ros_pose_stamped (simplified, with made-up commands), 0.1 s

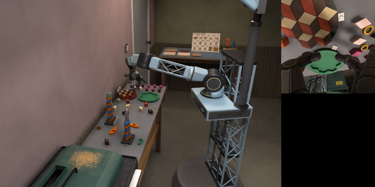R 548 -607 77, -18 5 -98, -56 -83 6, 41, tips 0 -33 158, 30 125 157, 0 31 160, -30 125 157. Base. Camera 708 1483 1017, -8 -90 -43, -99 10 -2
pose: {position: {x: 0.5475, y: -0.6074, z: 0.0774}, orientation: {x: 0.952, y: -0.292, z: -0.096, w: 0.002}}
gripper: {position: 0.0406}
thumb: {thumb_x: 0.0000, thumb_y: -0.0332, thumb_z: 0.1579}
index: {index_x: 0.0303, index_y: 0.1248, index_z: 0.1569}
middle: {middle_x: 0.0000, middle_y: 0.0307, middle_z: 0.1597}
ring: {ring_x: -0.0303, ring_y: 0.1249, ring_z: 0.1567}
base: {forward: 0.0000, left: 0.0000, turn_left: 0.000}

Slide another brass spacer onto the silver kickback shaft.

pose: {position: {x: 0.5369, y: -0.6637, z: 0.0710}, orientation: {x: 0.965, y: -0.252, z: -0.075, w: 0.016}}
gripper: {position: 0.0405}
thumb: {thumb_x: 0.0000, thumb_y: -0.0331, thumb_z: 0.1580}
index: {index_x: 0.0303, index_y: 0.1247, index_z: 0.1570}
middle: {middle_x: 0.0000, middle_y: 0.0308, middle_z: 0.1594}
ring: {ring_x: -0.0303, ring_y: 0.1248, ring_z: 0.1566}
